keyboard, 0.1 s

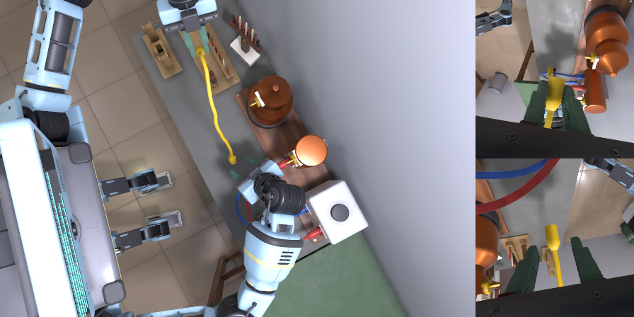R 7 953 33, -46 81 36, -73 -12 -68, 42. L -88 760 292, 13 87 -48, 96 0 28, 20. Camera 2004, 0 100 6, 100 0 0

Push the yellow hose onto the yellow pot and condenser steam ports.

R> a5 f9 w5 x3 L> x20
